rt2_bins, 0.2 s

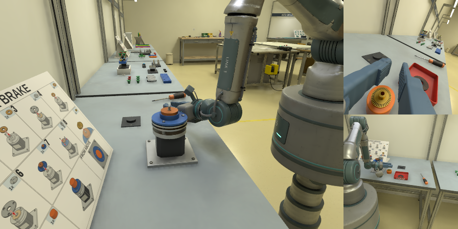R 577 72 96, 73 -65 -21, -66 -75 2, 21. Base. Camera 437 813 376, 18 -91 -38, -98 -19 0

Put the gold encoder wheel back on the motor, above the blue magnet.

0 133 130 122 128 128 128 195 128 128 128
